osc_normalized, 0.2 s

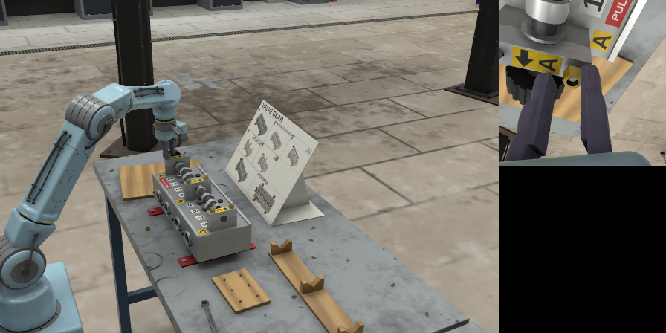R 544 268 187, -1 0 -100, -87 -50 1, 22. Base. Camera 83 -1295 922, 39 81 -43, 90 -43 1

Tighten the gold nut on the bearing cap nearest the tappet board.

[0.001, -0.001, -0.002, 0.000, 0.000, 0.000, 1.00, 0.000, 0.000, 0.000]
